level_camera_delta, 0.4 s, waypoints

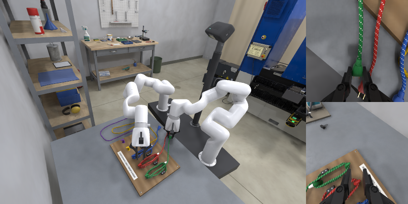R -15 715 511, 5 69 -72, -100 0 -6, 26. L 200 827 781, -3 98 -21, -98 1 18, 23. Camera 858, 4 56 82, 100 -8 0

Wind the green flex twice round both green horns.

R500500500 L500501502500500500519
